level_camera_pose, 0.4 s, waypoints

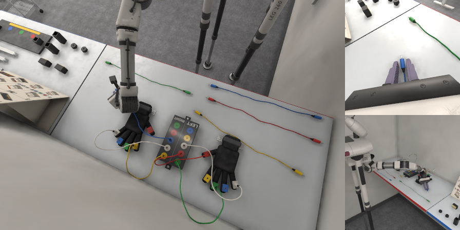R -316 669 329, -52 65 55, 73 0 68, 21. Base. Camera 1534, -7 95 29, 100 7 0
R421667332448565555573500568021 B500500500

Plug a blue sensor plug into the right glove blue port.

R421667332448565555573500568000
